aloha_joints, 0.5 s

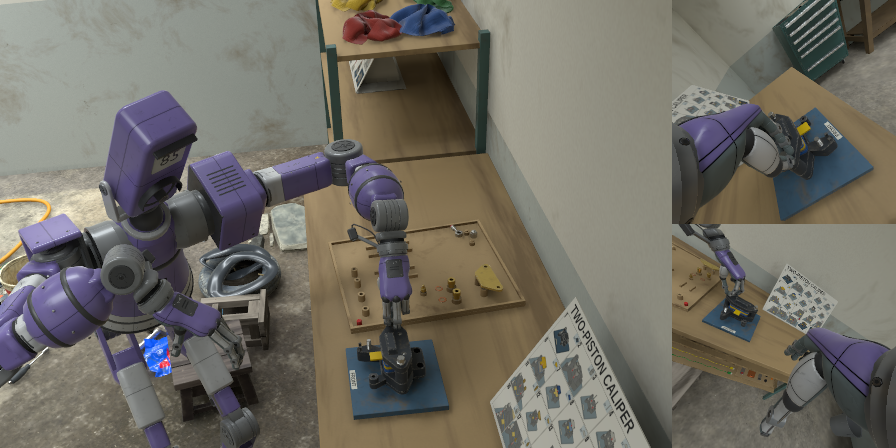R joints 129 42 -65 111 -89 81 -156, 481 -55 1090, 0 1 -100, 67 74 1, 96, tips 15 -12 123, 21 106 124, 4 106 125, -13 107 122. L joints 6 90 30 111 99 -54 -13, 479 355 940, 5 -3 -100, -85 52 -6, 3, tips 18 -38 123, 23 -53 124, 6 -59 125, -10 -41 57. Torso joints 345. Base. Camera 1479 -371 2014, -71 43 -55, 56 83 -7
[0.097, 1.572, 0.527, 1.942, 1.732, -0.938, -0.221, 0.03, 0.018, -0.038, 0.123, 0.023, -0.053, 0.124, 0.006, -0.059, 0.125, -0.010, -0.041, 0.057, 2.259, 0.737, -1.135, 1.944, -1.545, 1.419, -2.717, 1.00, 0.015, -0.012, 0.123, 0.021, 0.106, 0.124, 0.004, 0.106, 0.125, -0.013, 0.107, 0.122, 0.345, 0.000, 0.000, 0.000]

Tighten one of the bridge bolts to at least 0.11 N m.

[-0.350, 1.974, 0.699, 1.386, 2.593, -1.318, -1.569, 0.00, 0.013, -0.050, 0.119, 0.023, -0.051, 0.123, 0.006, -0.054, 0.122, -0.010, -0.043, 0.056, 2.261, 0.734, -1.135, 1.939, -1.544, 1.421, -2.720, 1.00, 0.015, -0.012, 0.123, 0.021, 0.106, 0.124, 0.004, 0.106, 0.125, -0.013, 0.107, 0.122, 0.344, 0.000, 0.000, 0.000]
